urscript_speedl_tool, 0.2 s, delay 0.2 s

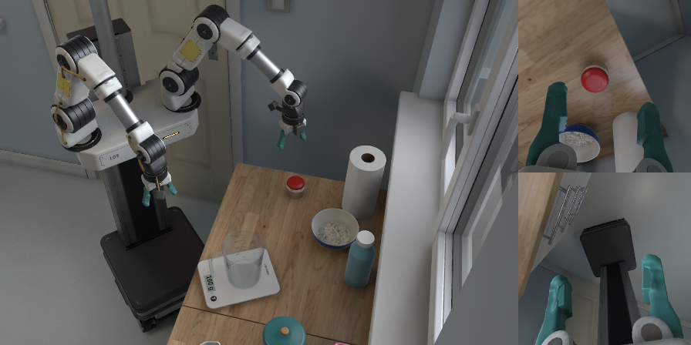R -291 1269 1102, 0 100 0, -86 0 -51, 72. L 108 1262 1335, 0 100 0, 86 0 51, 72. Camera 1464, 0 73 69, 100 0 0

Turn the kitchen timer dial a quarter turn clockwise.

speedl(in_tool([0.002, -0.003, 0.088, 0.00, 0.00, 0.00]), a=5) # right
rq_move(0) # right
speedl(in_tool([0.003, -0.003, 0.090, 0.00, 0.00, 0.00]), a=5) # left
rq_move(0) # left
